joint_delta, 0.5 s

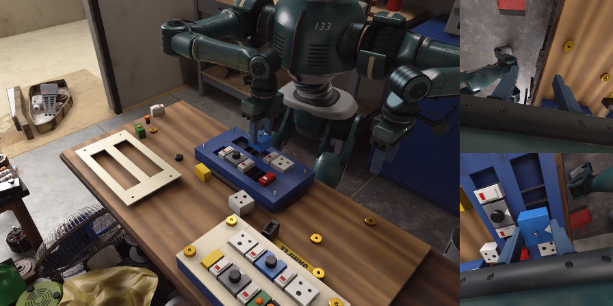R joints 93 12 -89 102 -88 91 15, 375 30 118, 1 0 -100, -97 24 -1, 44. L joints 129 83 -123 129 -83 92 -57, 328 341 136, 1 0 -100, 98 -20 0, 56. Torso joints 352. Base. Camera 1070 424 672, -64 -46 -61, -58 81 0

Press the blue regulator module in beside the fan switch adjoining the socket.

R494496487508495490487490
